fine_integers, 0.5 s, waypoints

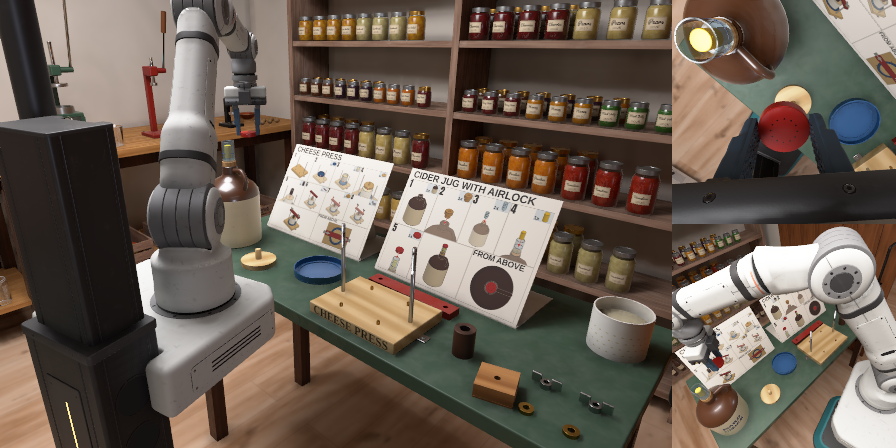R 559 274 1141, -1 -1 -100, 58 -81 0, 42. Base. Camera -499 -628 1378, 81 47 -36, 50 -86 0
55915,27365,114140,29851,9572,-165,4220,0,0,0

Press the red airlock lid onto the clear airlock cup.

57781,36629,115482,29838,9610,-28,2881,-40,0,-1
